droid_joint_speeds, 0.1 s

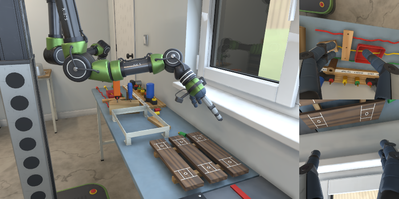R joints 22 0 100 -30 -61 -90, 560 -433 214, 57 1 -82, 6 100 5, 126, tips 0 -75 146, 12 74 147, -12 74 147. L joints 33 -14 114 -33 -78 -122, 328 453 180, 0 0 -100, 0 100 0, 58, tips 0 38 146, 12 -37 147, -12 -37 147. Torso joints 774. Base. Camera 45 -1063 511, 37 87 -31, 92 -39 0

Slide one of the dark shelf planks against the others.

[-0.01, -0.01, 0.02, 0.00, -0.01, 0.00, 0.00, 0.000, 0.000, 0.000, 0.000, 0.000, 0.000, 0.000, 0.000, 0.000, 0.02, 0.00, 0.00, 0.01, 0.01, -0.01, 0.54, 0.000, 0.000, 0.000, 0.000, 0.000, 0.000, 0.000, 0.000, 0.000, 0.000, 0.049, 0.039, -0.09]
